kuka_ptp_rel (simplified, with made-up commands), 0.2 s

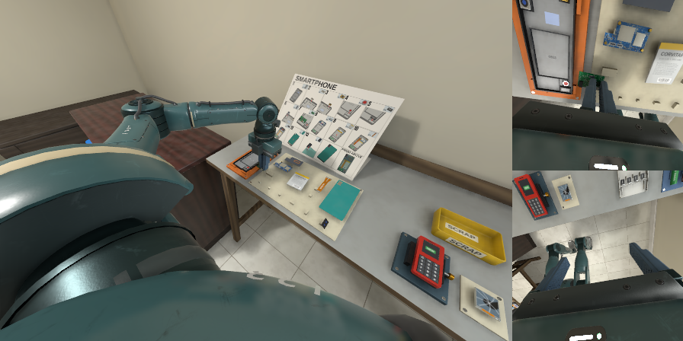R joints 113 77 -81 119 -69 114 -133, 330 -340 259, 0 0 -100, 0 -100 0, 110. L joints 77 64 -82 98 84 -87 30, 461 352 45, 0 -1 -100, -5 -100 1, 8. Torso joints 351. Base. Camera 91 56 460, 54 49 -68, 67 -74 0

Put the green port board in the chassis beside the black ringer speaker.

L: PTP_REL {A1 -1.04, A2 4.95, A3 0.73, A4 0.20, A5 0.60, A6 0.76, A7 -3.44}
L: GRIP(5.3)
